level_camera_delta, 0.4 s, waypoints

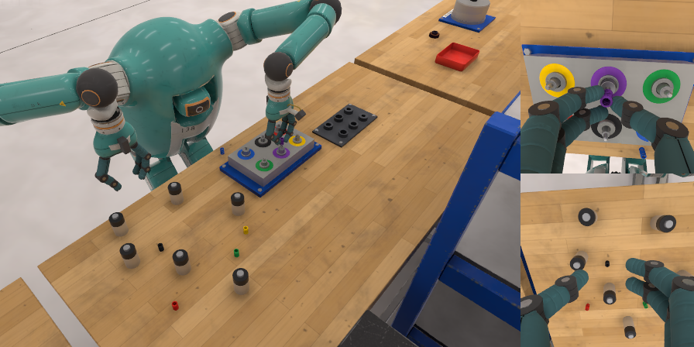R -309 630 643, -1 100 0, 68 0 73, 40, tips 0 -29 146, 12 28 146, -12 28 146. L 47 737 908, 4 100 3, -69 5 -72, 3, tips 0 12 144, 12 -11 146, -12 -6 144. Base. Camera 1700, -1 70 72, 100 2 0

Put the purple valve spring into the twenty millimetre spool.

R500500500t500500500i500500500m500500500 L499511499501500499497t500495498i500508497m500500500 B500500500
